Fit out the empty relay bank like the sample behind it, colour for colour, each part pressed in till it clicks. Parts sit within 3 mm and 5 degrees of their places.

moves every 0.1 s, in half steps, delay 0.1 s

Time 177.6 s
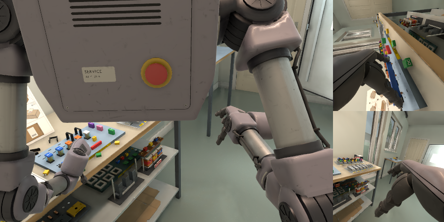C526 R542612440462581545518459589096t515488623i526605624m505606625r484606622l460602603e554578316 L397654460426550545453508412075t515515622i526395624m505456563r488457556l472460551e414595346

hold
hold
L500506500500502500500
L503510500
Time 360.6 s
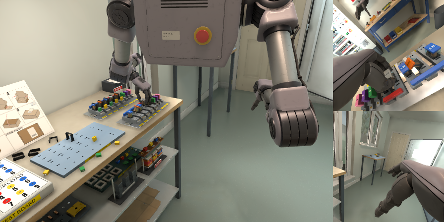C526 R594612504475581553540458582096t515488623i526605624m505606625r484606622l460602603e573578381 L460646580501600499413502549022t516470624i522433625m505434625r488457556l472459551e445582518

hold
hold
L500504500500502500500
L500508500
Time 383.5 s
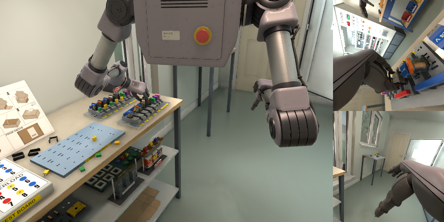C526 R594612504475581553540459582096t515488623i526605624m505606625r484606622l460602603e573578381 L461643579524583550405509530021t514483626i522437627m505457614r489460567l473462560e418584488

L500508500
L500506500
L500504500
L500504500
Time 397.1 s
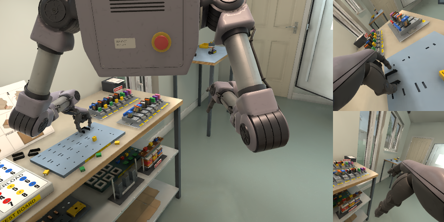C526 R542612502462581545517459589096t515488623i526605624m505606625r484606622l460602603e554578378 L388653524503600501464502407029t515484625i523423626m505456574r489460566l473462559e385589423

L474470503478500464500
L470480504474500457500
L469490503472500451500
L466498503470500449500
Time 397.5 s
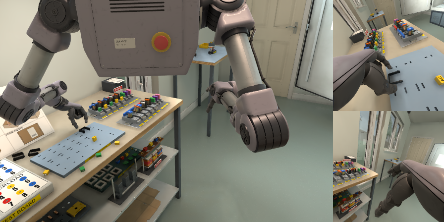C526 R542612502462581545517459589096t515488623i526605624m505606625r484606622l460602603e554578378 L384649524531594484463496407029t515484625i523423626m505456574r489460566l473462559e372581433

L469502503473500452500
L477506504477500460500
L487508500485500473500
L494508500493500488500
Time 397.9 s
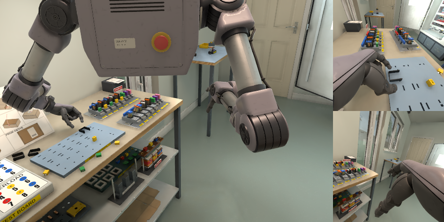C526 R542612502462581545517458589096t515488623i526605624m505606625r484606622l460602603e554578378 L379649524556577470462492408029t515484625i523423626m505456574r489460566l473462559e372579449

hold
L500502500
L500500500500500500500
hold
hold
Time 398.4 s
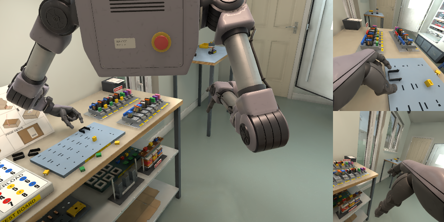C526 R542612502462581545517459589096t515488623i526605624m505606625r484606622l460602603e554578378 L379650524557576469462492408029t515484625i523423626m505456574r489460566l473462559e372579451

L513506510
L527514517
L528528515
L518538509
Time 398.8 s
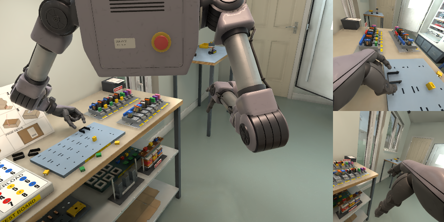C526 R542612502462581545517458589096t515488623i526605624m505606625r484606622l460602603e554578378 L383653526557576469462492408029t515484625i523423626m505456574r489460566l473462559e376581453

L507534505
L503524503
L500514500
hold
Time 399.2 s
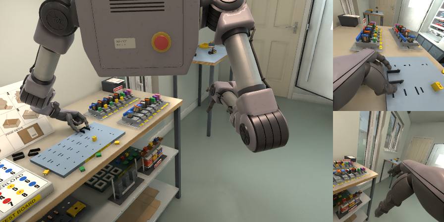C526 R542612502462581545517458589096t515488623i526605624m505606625r484606622l460602603e554578378 L384658527557576469462492408029t515484625i523423626m505456574r489460566l473462559e379582458

L499502498
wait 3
Lt500496500i500504500
Lt500495500i500506500
Lt500495500i500506500
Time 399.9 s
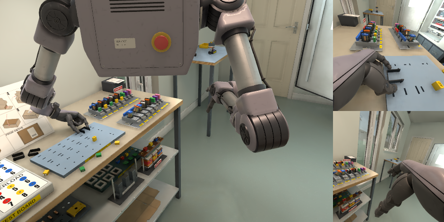C526 R542612502462581545517459589096t515488623i526605624m505606625r484606622l460602603e554578378 L384659527557576469462491408027t515483625i523425626m505456574r489460566l473462559e379582458

Lt499495500i499506500
Lt499495500i499506500
Lt499495500i499507500
Lt500494498i500507498m500500499
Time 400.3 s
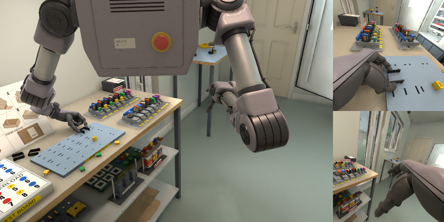C526 R542612502462581545517459589096t515488623i526605624m505606625r484606622l460602603e554578378 L384658527557576469462491408021t516479625i522431626m505456574r489460566l473462559e379582458

Lt500487497i499512496m500500497r500500497l500500498
Lt501483496i499514495
Lt500489498i499508498m500500497r500500497l500500497
Lt501488497i499510497m500500497r500500497
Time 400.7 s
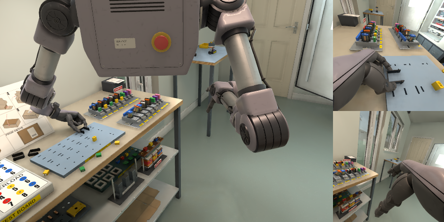C526 R542612502462581545517459589096t515488623i526605624m505606625r484606622l460602603e554578378 L384658527557576469462491408019t515479624i522433626m505456571r489460563l473462557e379582458

Lt501486497i499512497m500500497l500500498
L501500502t502484497i499514496m500500497r500500497l500500498
Lt501490499i499509498m500500497r500499497l500500498
Lt501492499i499507498m500500497l500499498
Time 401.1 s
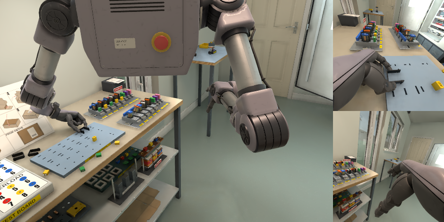C526 R542612502462581545517459589096t515488623i526605624m505606625r484606622l460602603e554578378 L384658527557576469462491408019t515478624i522432626m505456567r489460559l473462554e379582458

L500500500m500500497r500499498l500499498
L500492500r500499498l500499498
L500478500m500499498
L505462496507504505500
